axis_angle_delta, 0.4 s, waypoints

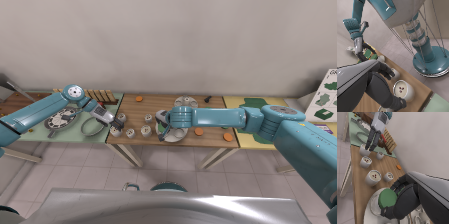R 419 40 871, 0 -1 -100, 80 60 0, 50, tips 15 13 125, 21 78 125, 4 77 125. L 414 303 856, 0 0 -100, 22 98 0, 66, tips 15 -6 125, 22 -87 125, 4 -88 126. Base. Head 2 53. Camera 136 3 1372, 60 2 -80, 4 -100 0

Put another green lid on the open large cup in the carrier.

right position: 0.0 -0.1 -1.0; rotation: 0.68 0.73 0.00 1.4; gripper: 3.6; thumb: 0.4 4.5 -1.4; index: -0.1 -3.1 -0.9; middle: 0.1 -1.7 -0.5
left position: 0.0 0.0 -1.9; rotation: -0.60 0.56 -0.58 0.9; gripper: 6.7; thumb: 0.0 0.0 0.0; index: 0.0 0.0 0.0; middle: 0.0 0.0 0.0
